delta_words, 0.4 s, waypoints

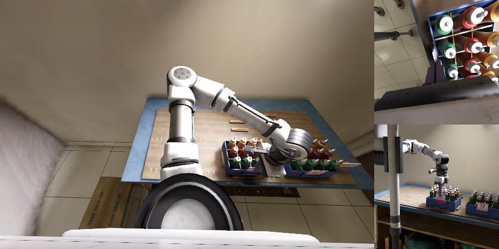R 288 534 185, -1 100 5, 2 -5 100, 1. Base. Camera 1451, 0 79 61, 100 0 0

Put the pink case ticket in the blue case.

R left 2 down 10 away 2 tipnear 2 tipright 1 close 1 B500500500
